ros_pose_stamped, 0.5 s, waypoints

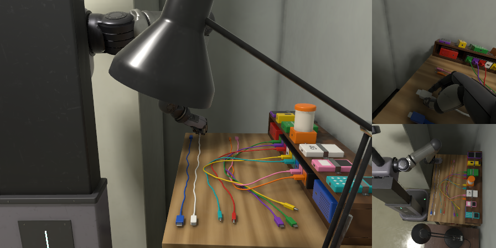R 342 -396 31, 58 -11 -81, -18 -98 0, 4, tips 13 27 104, 15 50 106, 5 37 59, -9 34 53. Base. Camera -808 -349 392, 96 1 -28, 0 -100 -1
pose: {position: {x: 0.3417, y: -0.3958, z: 0.0305}, orientation: {x: 0.946, y: -0.087, z: 0.309, w: 0.029}}
gripper: {position: 0.0043}
thumb: {thumb_x: 0.0127, thumb_y: 0.0266, thumb_z: 0.1043}
index: {index_x: 0.0145, index_y: 0.0505, index_z: 0.1058}
middle: {middle_x: 0.0053, middle_y: 0.0366, middle_z: 0.0592}
ring: {ring_x: -0.0086, ring_y: 0.0342, ring_z: 0.0530}
base: {forward: 0.0000, left: 0.0000, turn_left: 0.000}

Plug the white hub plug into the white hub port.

pose: {position: {x: 0.3141, y: -0.4510, z: 0.0868}, orientation: {x: 0.880, y: -0.359, z: 0.288, w: 0.118}}
gripper: {position: 0.0000}
thumb: {thumb_x: 0.0147, thumb_y: 0.0394, thumb_z: 0.1004}
index: {index_x: 0.0154, index_y: 0.0373, index_z: 0.1011}
middle: {middle_x: 0.0053, middle_y: 0.0367, middle_z: 0.0551}
ring: {ring_x: -0.0086, ring_y: 0.0343, ring_z: 0.0491}
base: {forward: 0.0000, left: 0.0001, turn_left: 0.000}
